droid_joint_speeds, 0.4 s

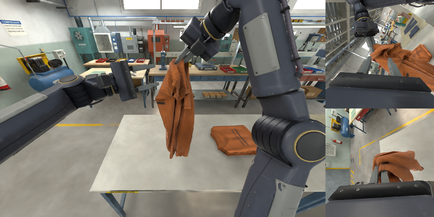R joints -13 29 65 29 -49 100 -133, 487 -62 1517, 50 50 -70, 0 -81 -58, 6. L joints -46 -5 -26 95 66 45 -152, 427 33 1485, 43 -90 5, -31 -20 -93, 48. Torso joints 578. Base. Head 0 35. Camera 60 0 1609, 82 0 -58, 0 -100 0

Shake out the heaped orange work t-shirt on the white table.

[0.00, 0.00, 0.00, 0.00, 0.00, 0.00, 0.00, 0.94, 0.03, 0.14, -0.09, -0.12, 0.15, 0.27, -0.50, 0.60, 0.000, 0.000, 0.000, 0.000, 0.00, 0.00]
